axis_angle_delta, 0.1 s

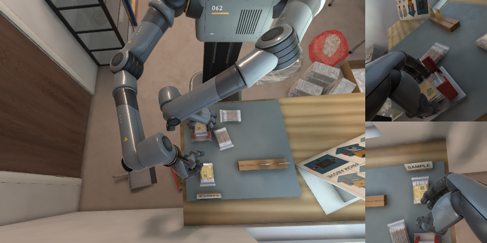R 614 -103 129, -47 62 -63, 69 -18 -70, 25, tips 17 26 123, 25 68 125, 6 67 125, -13 40 66. L 466 -103 40, 9 2 -100, 3 -100 -2, 48, tips 17 -13 124, 26 -78 125, 6 -76 125, -17 -97 121. Base. Camera 713 -107 786, -34 -9 -94, -8 99 -7

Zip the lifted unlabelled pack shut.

right gripper: 2.6; thumb: 0.0 0.0 0.0; index: 0.0 0.0 0.0; middle: 0.0 0.1 0.0; ring: 0.0 0.0 0.0
left position: 0.0 0.0 0.0; gripper: 3.4; thumb: 0.0 -0.2 0.0; index: 0.0 0.1 0.0; middle: 0.0 0.0 0.0; ring: 0.0 0.0 0.0
base: 0.0 0.0 0.0
